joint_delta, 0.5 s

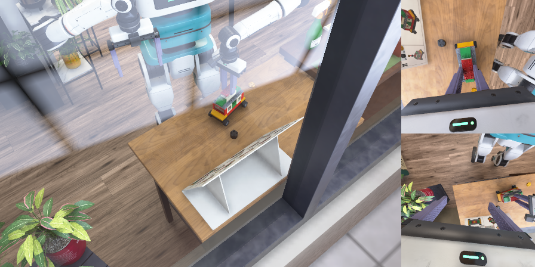R joints 100 50 -67 113 -71 115 -112, 376 -226 372, 0 0 -100, 0 100 0, 128. L joints 92 31 -103 113 -93 78 22, 385 96 139, 0 0 -100, -87 -49 0, 31. Torso joints 389. Base. Camera 1314 -307 1215, -57 17 -81, 34 94 -5

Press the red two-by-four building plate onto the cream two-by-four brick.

L496499498498494496498491 B500500500
